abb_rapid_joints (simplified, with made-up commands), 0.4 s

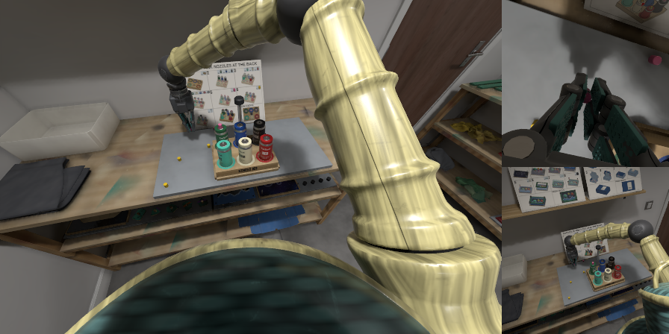R joints 124 -8 49 75 -40 -63 47, 768 245 925, 1 0 -100, 18 -98 0, 9. Torso joints 534. Camera 128 -3 1379, 65 -2 -76, -4 -100 0
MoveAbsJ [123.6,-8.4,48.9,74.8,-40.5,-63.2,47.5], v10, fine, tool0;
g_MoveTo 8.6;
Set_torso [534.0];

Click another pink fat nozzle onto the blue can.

MoveAbsJ [129.6,-0.9,49.2,83.1,-40.1,-64.3,46.1], v300, fine, tool0;
g_MoveTo 0.0;
